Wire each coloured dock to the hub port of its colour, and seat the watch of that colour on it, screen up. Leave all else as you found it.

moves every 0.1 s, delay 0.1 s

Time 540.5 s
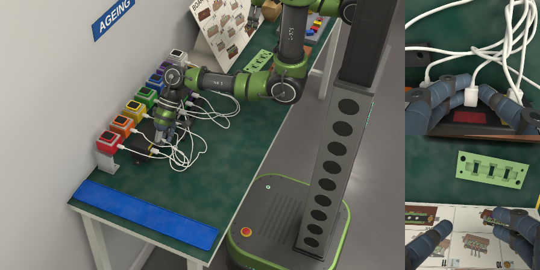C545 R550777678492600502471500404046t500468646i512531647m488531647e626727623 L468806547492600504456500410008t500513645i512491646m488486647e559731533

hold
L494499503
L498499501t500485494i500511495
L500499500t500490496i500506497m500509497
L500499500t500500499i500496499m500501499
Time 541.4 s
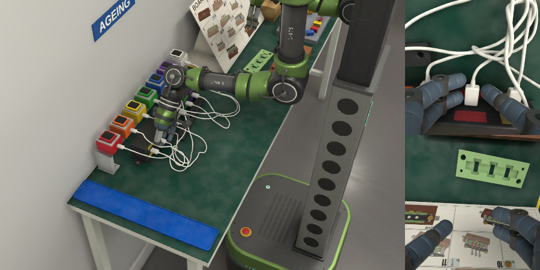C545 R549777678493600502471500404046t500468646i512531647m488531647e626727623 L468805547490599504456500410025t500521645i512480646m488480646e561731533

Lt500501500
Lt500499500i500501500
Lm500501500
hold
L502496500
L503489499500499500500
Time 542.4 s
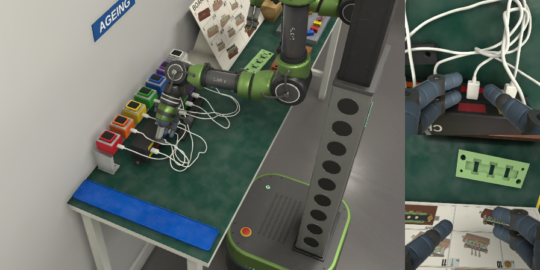C545 R549777678493600502471500404046t500468646i512531647m488531647e626727623 L470798548490599504457500410024t500521645i512480647m488480647e563730531

L512466524
L513475530
L514485533
L514493534
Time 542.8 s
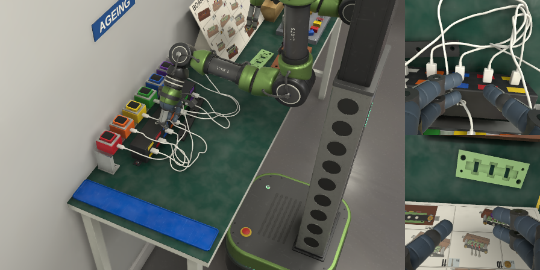C545 R549777678493600502471500404046t500468646i512531647m488531647e626727623 L474787556490599504457499410024t500521645i512480647m488480647e563730530

L512498528
L508500517501500499500
hold
hold
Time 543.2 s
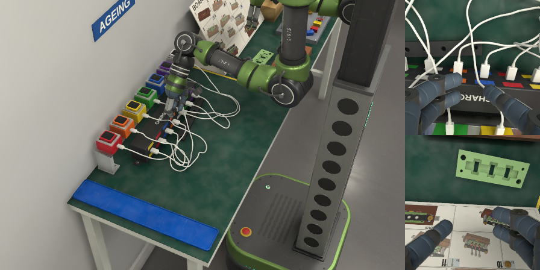C545 R549777678493600502471500404046t500468646i512531647m488531647e626727623 L477787565491599504457500410024t500521645i512480647m488480647e561731530

hold
hold
L506489494t500508500i500492500m500492500
L513478487499500499500t500517500i500483500m500483500
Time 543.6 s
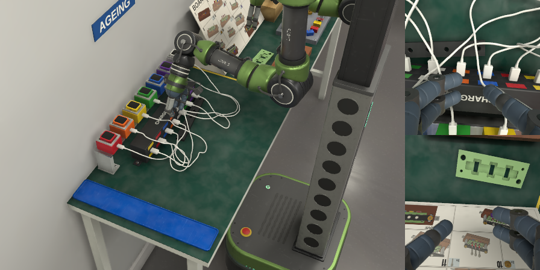C545 R549777678493600502471500404046t500468646i512531647m488531647e626727623 L477787565491599505457500410024t500521645i512480647m488480647e562730529

L519471478499500498500t500522500i500478500m500478500
L522470472498500497500
L524474467498500496500
L524477464498500496500
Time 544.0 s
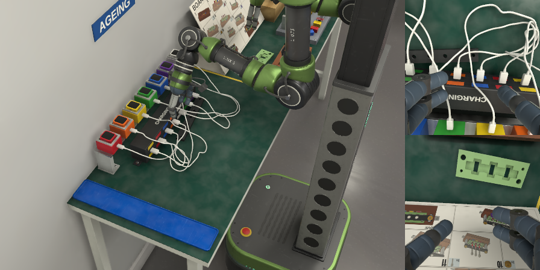C545 R549777678493600502471500404046t500468646i512531647m488531647e626727623 L483778558493600503457500410065t500542646i512460647m488460647e568729526

L525479462498500496500
L524481462498500496500
L523483465498500496500
L520485469498500497500
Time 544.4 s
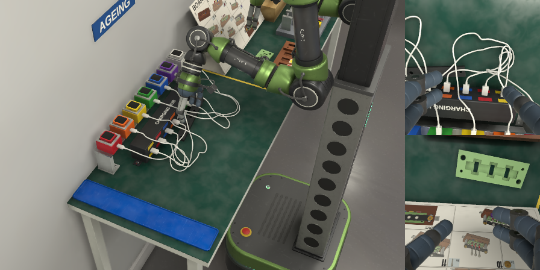C545 R549777678492600502471500404046t500468646i512531647m488531647e626727623 L491771545498600502457501410069t500544645i512458647m488457647e578727524

L513490479
hold
hold
hold
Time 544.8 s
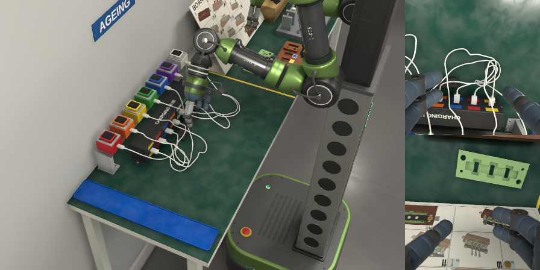C545 R550777678492600502471500404046t500468646i512531647m488531647e626727623 L495768539500600500457500410069t500544645i512457647m488457647e582726524

hold
hold
hold
hold
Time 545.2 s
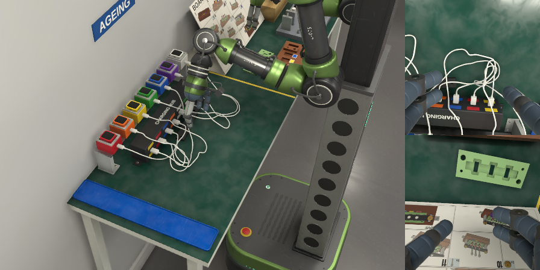C545 R549777678492600502471500404046t500468646i512531647m488531647e626727623 L495768539500600500457500410069t500544645i512457647m488457647e582726524

hold
hold
hold
hold
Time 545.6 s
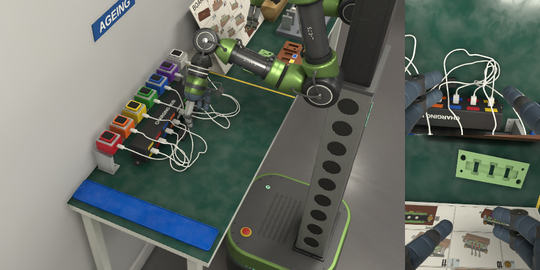C545 R549777678492600502471500404046t500468646i512531647m488531647e626727623 L495768539500600500457500410069t500544645i512457647m488457647e582726524

hold
hold
hold
hold
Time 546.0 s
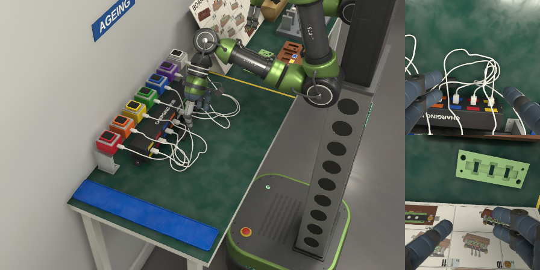C545 R549777678492600502471500404046t500468646i512531647m488531647e626727623 L495768539500600500457500410069t500544645i512457647m488457647e582726524

done
